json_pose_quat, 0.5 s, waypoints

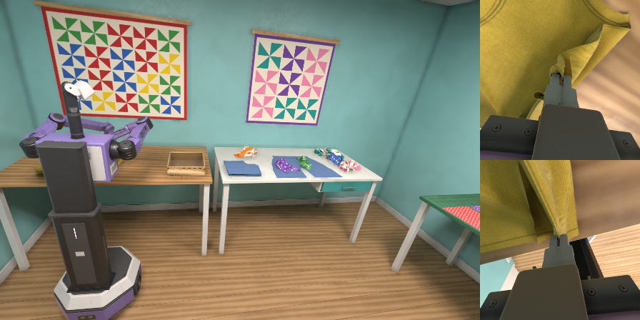R 291 5 71, 0 0 -100, -7 -100 0, 2. L 577 33 94, 0 0 -100, 40 -92 0, 4. Base. Camera -1315 -672 881, 90 -18 -39, -15 -98 9
{"right": {"position": [0.291, 0.005, 0.071], "rotation": [0.000, 0.999, -0.033, 0.000], "gripper": 0.002}, "left": {"position": [0.577, 0.033, 0.094], "rotation": [0.000, -0.979, -0.204, 0.001], "gripper": 0.004}, "base": [0.000, 0.000, 0.000]}

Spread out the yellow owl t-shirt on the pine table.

{"right": {"position": [0.289, -0.025, 0.084], "rotation": [-0.026, 0.999, -0.028, -0.002], "gripper": 0.000}, "left": {"position": [0.575, -0.020, 0.111], "rotation": [0.027, -0.989, -0.148, 0.004], "gripper": 0.006}}
